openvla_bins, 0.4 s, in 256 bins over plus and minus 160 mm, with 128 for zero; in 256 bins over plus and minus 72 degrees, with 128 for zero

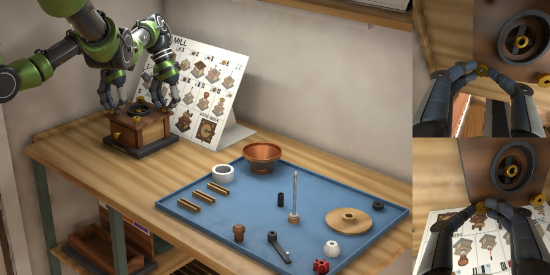R -126 -97 1936, -7 85 52, -71 -41 57, 16, tips 0 -18 145, 12 15 145, -12 17 146. L -282 -92 1935, -8 85 52, 71 41 -57, 17, tips 0 19 144, 12 -15 146, -12 -15 145. Base. Camera 880, -3 -90 -44

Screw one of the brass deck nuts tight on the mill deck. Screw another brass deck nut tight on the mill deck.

127 127 129 126 49 89 27 128 132 127 128 126 128 128 125 127 128 127 129 126 49 90 26 128 124 126 128 132 127 128 131 127 128 128 128
